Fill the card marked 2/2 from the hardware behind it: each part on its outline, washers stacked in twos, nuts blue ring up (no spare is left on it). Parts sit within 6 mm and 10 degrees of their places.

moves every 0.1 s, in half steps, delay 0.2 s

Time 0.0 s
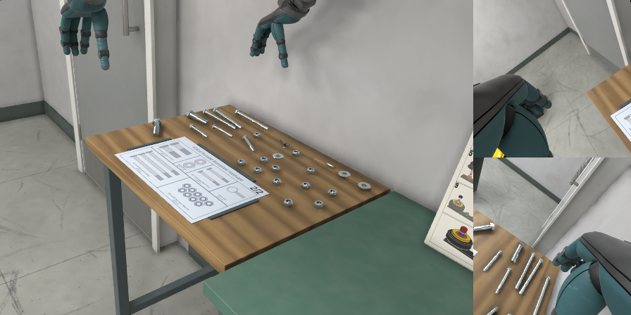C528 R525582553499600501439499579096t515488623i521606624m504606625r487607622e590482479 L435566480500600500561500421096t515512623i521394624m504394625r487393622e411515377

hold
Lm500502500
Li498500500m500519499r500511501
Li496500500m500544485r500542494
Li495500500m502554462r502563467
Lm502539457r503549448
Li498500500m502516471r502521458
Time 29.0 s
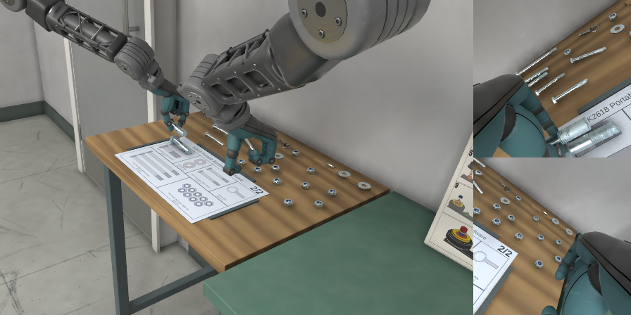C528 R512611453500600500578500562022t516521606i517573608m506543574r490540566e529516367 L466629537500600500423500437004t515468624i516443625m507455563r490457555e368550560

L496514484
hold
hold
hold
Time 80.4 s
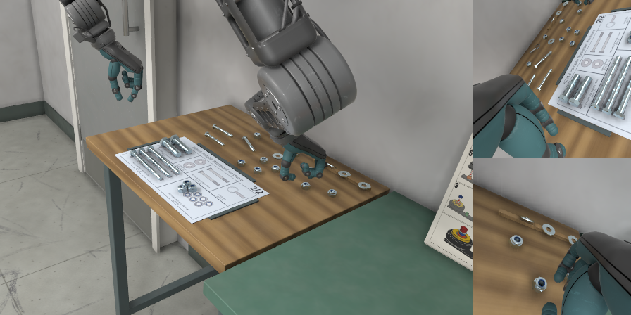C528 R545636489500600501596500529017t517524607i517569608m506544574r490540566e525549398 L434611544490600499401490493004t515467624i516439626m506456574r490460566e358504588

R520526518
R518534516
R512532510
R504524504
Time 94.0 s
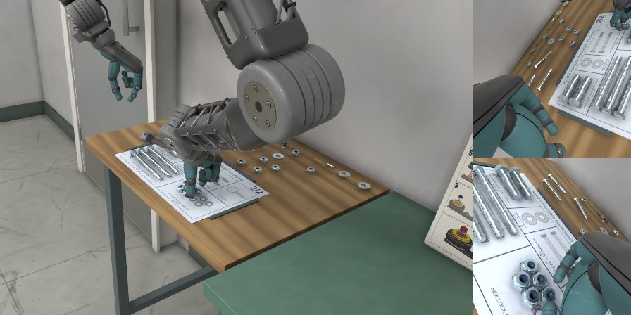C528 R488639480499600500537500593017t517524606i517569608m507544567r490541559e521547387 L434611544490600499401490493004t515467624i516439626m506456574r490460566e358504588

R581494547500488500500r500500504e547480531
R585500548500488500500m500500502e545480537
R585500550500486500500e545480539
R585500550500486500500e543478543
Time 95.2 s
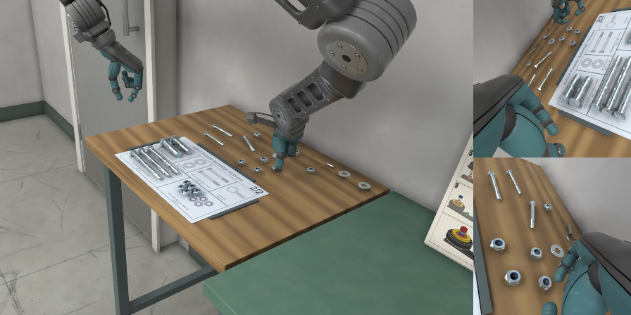C528 R535635507500600500512500599016t517525606i517569608m506543574r490540566e545533411 L434611544490600499401490493004t515467624i516439626m506456574r490460566e358504588

hold
R496508510500502500500
R492516522
R489526528500502500500
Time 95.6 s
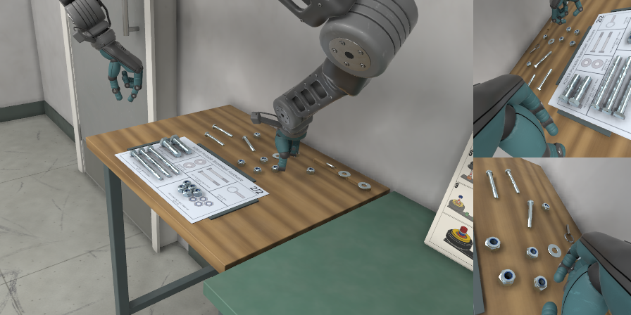C528 R535636508500600500512500599016t517525606i517569608m506543574r490540566e545534412 L434611544490600499401490493004t515467624i516439626m506456574r490460566e358504588

R490534524500502500500
R494532514
R500524504
R502514500
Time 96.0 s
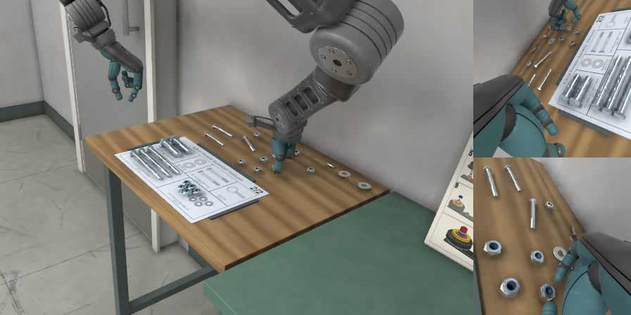C528 R533642513499600500513500599016t517525606i517569608m506543574r490540566e542539418 L434611544490600499401490493004t515467624i516439626m506456574r490460566e358504588

R500504500
hold
hold
Rt501505500i501496501
hold
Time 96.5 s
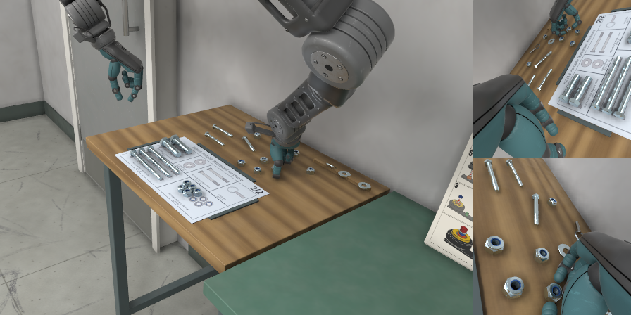C528 R533644513500600501513499599016t517525606i517569607m506543574r490540566e541540418 L434611544490600499401490493004t515467624i516439626m506456574r490460566e358504588

Ri500495500
Rt500502500i500495500
Ri500495500
Rt500502500
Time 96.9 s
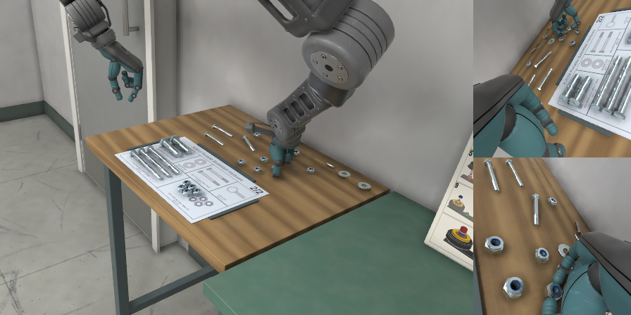C528 R533644513500600501513499599008t518530606i518563607m506543574r490540566e541540418 L434611544490600499401490493004t515467624i516439626m506456574r490460566e358504588

Rt500499499i500499500
Rt500502498i500498498m500500498r500500499
Rt501504498i501496498m500500497r500500497
Rm500500497
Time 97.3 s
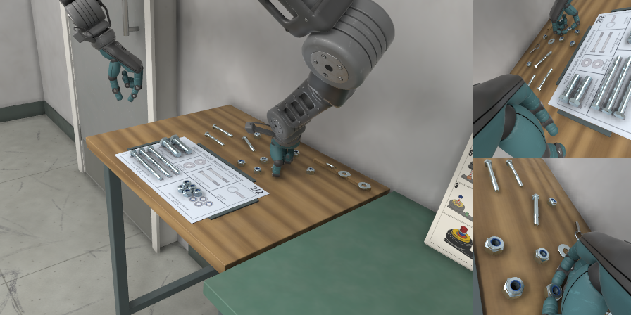C528 R533644513500600501513499599008t517530606i518561607m506543573r490540565e541540418 L434611544490600499401490493004t515467624i516439626m506456574r490460566e358504588

R500494500t500505498i501494498m500500497r500500497
R500482500m500500497r500500497
R492470494500508500500t500505498i501493498m500500497
R480464484500518500500m500500497r500500497
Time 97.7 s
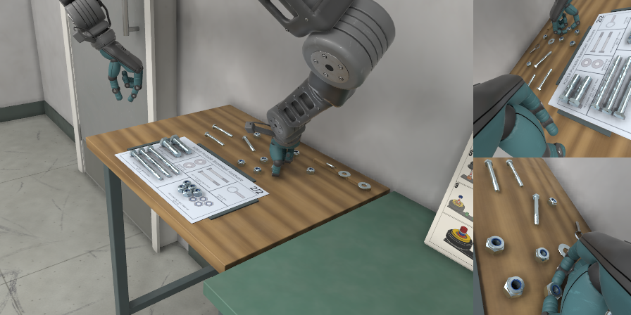C528 R533642513499600500513500599006t518531606i518562607m507544569r490540561e542539418 L434611544490600499401490493004t515467624i516439626m506456574r490460566e358504588

R463472473500528500500
R457484467500532500500m500500497r500501497e465524451
R453494463500534500500e461526457
R453498463500536500500e457528461
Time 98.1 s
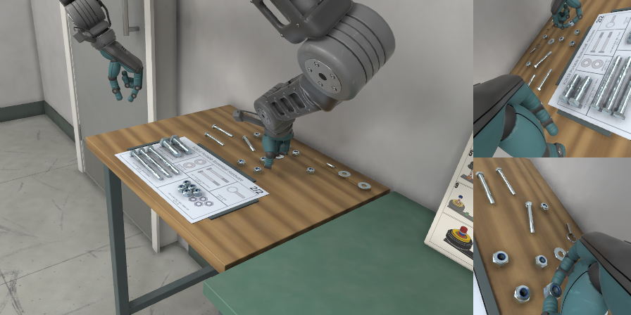C528 R526636508499600500532500595006t518531606i518561608m507544566r490541558e537542408 L434611544490600499401490493004t515467624i516439626m506456574r490460566e358504588

R451500461500536498500m500501498r500501499e457528465
R451500463500536498500
R451500463500536500500
R451500463500536500500r500501499
